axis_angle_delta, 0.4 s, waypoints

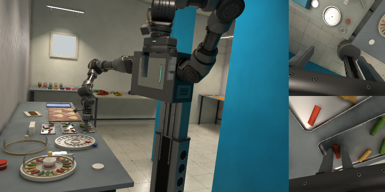R 240 -517 18, 0 0 -100, -53 -85 0, 20. L 488 404 486, 0 0 -100, 0 -100 0, 110. Base. Camera 1010 930 509, -67 -74 -13, -75 66 9

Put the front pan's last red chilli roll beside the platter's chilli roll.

right position: 0.0 0.0 0.4; gripper: 1.0
left position: 0.0 0.0 0.0
base: 0.0 0.0 0.0
